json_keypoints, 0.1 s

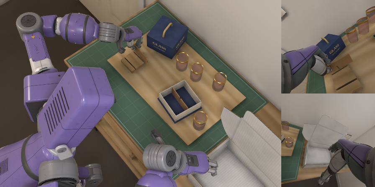R 492 -139 301, 0 0 -100, 100 0 0, 96, tips 15 -12 123, 21 106 124, 4 106 125, -13 107 122. L 399 491 82, 6 4 -100, -86 -51 -7, 0, tips 15 -39 124, 25 -52 125, 7 -53 125, -10 -40 60. Base. Camera 316 -478 1463, 4 47 -88, 99 -15 -3
{"right": {"points": [491.3, -138.6, 420.6, 433.5, -138.6, 300.5, 549.5, -138.6, 300.8], "thumb": [14.9, -12.0, 123.1], "index": [21.1, 105.6, 124.2], "middle": [3.9, 106.3, 125.3], "ring": [-12.5, 106.7, 121.6]}, "left": {"points": [391.5, 486.2, 201.5, 390.5, 485.4, 81.1, 407.6, 495.6, 82.5], "thumb": [15.0, -39.4, 124.0], "index": [24.6, -51.6, 125.2], "middle": [6.6, -53.1, 125.0], "ring": [-9.7, -40.4, 59.8]}, "base": [0.0, 0.0, 0.000]}

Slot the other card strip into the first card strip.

{"right": {"points": [491.4, -138.7, 420.1, 433.6, -138.7, 300.0, 549.6, -138.6, 300.2]}, "left": {"points": [405.3, 465.2, 224.9, 404.1, 464.5, 104.5, 422.4, 472.5, 105.9], "thumb": [16.8, -56.0, 117.7], "index": [22.0, -43.3, 121.7], "middle": [5.8, -46.3, 121.7], "ring": [-9.7, -41.4, 57.3]}, "base": [-0.1, 0.1, 0.000]}
